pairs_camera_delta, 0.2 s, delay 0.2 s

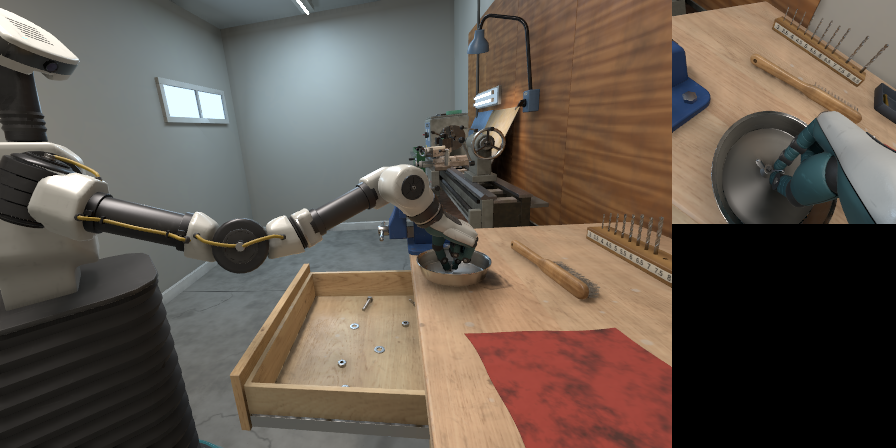R 246 86 695, 10 88 46, 100 -9 -4, 0, tips 16 37 124, 17 53 126, 6 45 62, -10 43 56, -22 42 51. Camera 1203, -10 -96 -26

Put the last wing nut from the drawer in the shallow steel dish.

position x=+0 y=+0 z=+0 grip=+8 thumb thumb_x=+0 thumb_y=-7 thumb_z=+0 index index_x=-1 index_y=+11 index_z=-1 middle middle_x=+0 middle_y=-3 middle_z=+7 ring ring_x=+0 ring_y=-2 ring_z=+5 little little_x=+0 little_y=-2 little_z=+4
